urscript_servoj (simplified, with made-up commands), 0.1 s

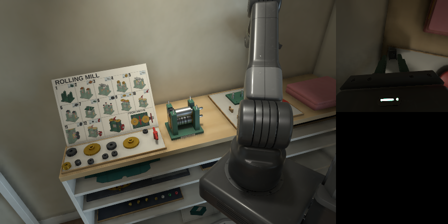R joints 60 64 54 -7 47 50, 353 -665 86, 5 -27 -96, -96 25 -12, 30. Torso joints 478. Camera -110 457 629, 63 -55 -55, -70 -71 -9
servoj([1.0391, 1.1210, 0.9453, -0.1235, 0.8162, 0.8762])
rq_move(186)
set_torso([0.478])

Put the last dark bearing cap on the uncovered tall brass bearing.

servoj([1.0387, 1.1257, 0.9450, -0.1240, 0.8122, 0.8771])
